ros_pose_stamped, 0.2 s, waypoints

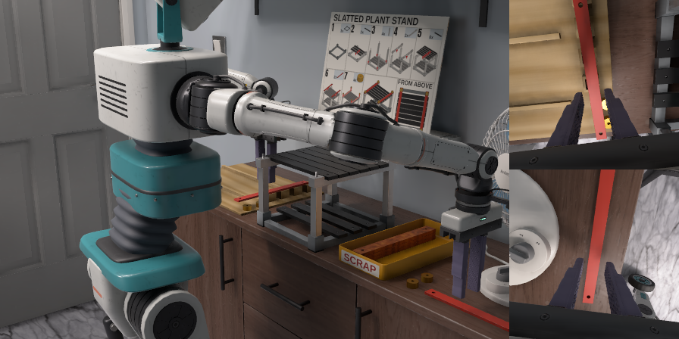R 445 -526 47, 0 1 -100, -100 -9 0, 36. L 460 246 84, -1 0 -100, 13 -99 0, 35. Base. Camera -528 -1361 642, 49 83 -27, 86 -51 -2
right_pose: {position: {x: 0.4455, y: -0.5261, z: 0.0469}, orientation: {x: -0.737, y: 0.676, z: 0.003, w: 0.001}}
right_gripper: {position: 0.0358}
left_pose: {position: {x: 0.4602, y: 0.2459, z: 0.0837}, orientation: {x: 0.998, y: 0.065, z: -0.003, w: 0.000}}
left_gripper: {position: 0.0348}
base: {forward: 0.0000, left: 0.0000, turn_left: 0.000}

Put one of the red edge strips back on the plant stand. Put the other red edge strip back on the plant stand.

right_pose: {position: {x: 0.4455, y: -0.5246, z: 0.0269}, orientation: {x: -0.737, y: 0.676, z: 0.002, w: 0.001}}
left_pose: {position: {x: 0.4585, y: 0.2458, z: 0.0610}, orientation: {x: 0.998, y: 0.065, z: 0.001, w: 0.002}}
